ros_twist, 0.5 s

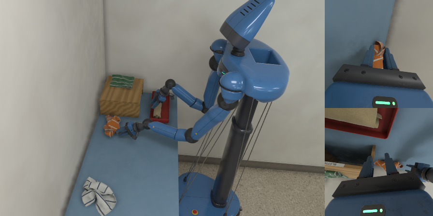R 482 -249 985, 50 0 -87, -30 94 -18, 34. L 695 -8 898, 86 -7 -50, 50 -5 87, 28. Base. Camera 471 1508 2245, -3 -81 -59, -100 -3 9

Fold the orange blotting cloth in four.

right_twist: {linear: {x: 0.000, y: 0.000, z: 0.000}, angular: {x: 0.00, y: 0.00, z: 0.00}}
right_gripper: {position: 0.034}
left_twist: {linear: {x: 0.022, y: 0.006, z: -0.016}, angular: {x: -0.35, y: 0.02, z: -0.02}}
left_gripper: {position: 0.024}
cmd_vel: {linear: {x: 0.000, y: 0.000}, angular: {z: 0.000}}
